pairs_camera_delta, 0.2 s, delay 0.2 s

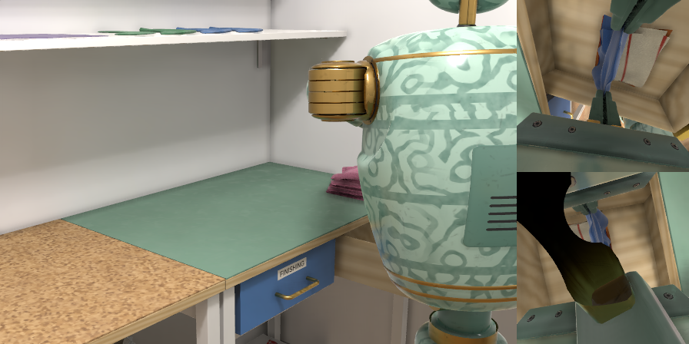R 436 123 1644, -35 94 4, -75 -31 58, 3. L 367 143 1563, -26 95 16, 75 30 -59, 3. Base. Camera 1312, 0 -97 -24

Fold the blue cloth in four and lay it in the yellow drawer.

R: position x=+14 y=+17 z=-7 rotation rx=+0.6 ry=+0.2 rz=-0.5 grip=-2 | L: position x=+13 y=+17 z=-9 rotation rx=+1.5 ry=+0.2 rz=-0.8 grip=-3
